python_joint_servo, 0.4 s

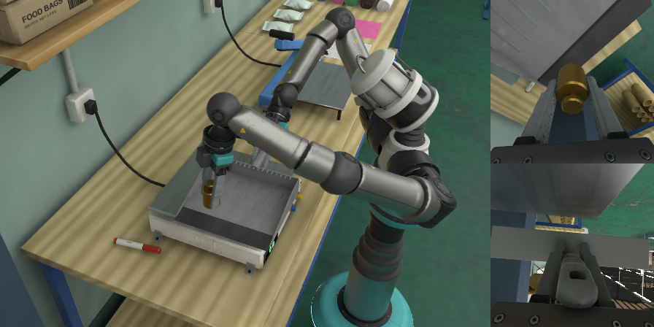R joints -19 143 21 129 58 13 63, 402 -22 206, 44 76 -48, -87 50 0, 22. L joints 121 13 -98 38 102 -106 45, 536 142 272, 16 6 -98, -35 94 0, 39. Torso joints 152. Camera 558 938 1042, -10 -76 -65, -99 12 1
right.servo_j([-0.334, 2.490, 0.360, 2.252, 1.017, 0.224, 1.097])
right.gripper.move(0.022)
left.servo_j([2.118, 0.221, -1.713, 0.663, 1.788, -1.858, 0.784])
left.gripper.move(0.039)
torso.move(0.152)

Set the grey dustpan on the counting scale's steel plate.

right.servo_j([-0.339, 2.472, 0.366, 2.254, 1.003, 0.218, 1.102])
right.gripper.move(0.000)
left.servo_j([2.186, 0.299, -1.660, 1.097, 1.894, -1.853, 1.162])
left.gripper.move(0.001)
